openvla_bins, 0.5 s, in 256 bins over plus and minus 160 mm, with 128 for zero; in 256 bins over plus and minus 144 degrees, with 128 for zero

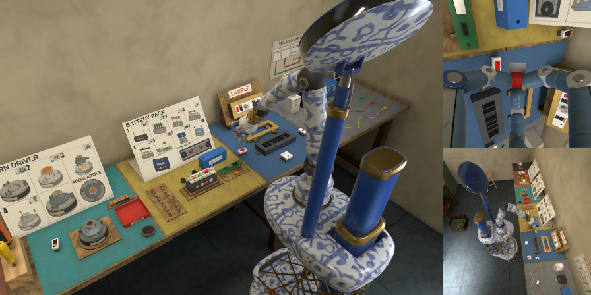R 87 -64 1638, -32 41 85, -4 -91 42, 12, tips 0 -16 132, 13 8 132, -10 6 131. Base. Camera 1138, 0 -78 -62

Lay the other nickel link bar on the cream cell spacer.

128 128 128 128 128 128 16 128 128 128 128 128 128 128 128 128 109 170 128
